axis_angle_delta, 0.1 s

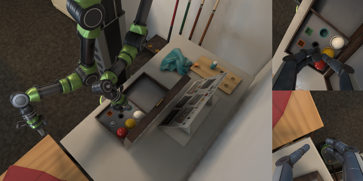R 62 -671 133, 0 0 -100, -94 34 0, 42, tips 0 -30 145, 12 29 146, -12 29 146. L 300 -311 151, -5 4 -100, 87 49 -3, 17, tips 0 17 145, 12 -17 146, -12 -17 146. Base. Camera 683 -572 1120, -35 36 -86, 74 67 -3

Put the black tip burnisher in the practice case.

right position: 0.0 0.0 0.0; gripper: 4.2; thumb: 0.0 -0.1 0.0; index: 0.0 0.0 0.0; middle: 0.0 0.0 0.0
left position: -1.3 -0.7 -5.1; rotation: -0.24 -0.33 0.92 8.2; gripper: 0.3; thumb: 0.0 -0.7 -0.2; index: 0.0 0.6 -0.2; middle: 0.0 0.6 -0.2
base: 0.0 0.0 0.0
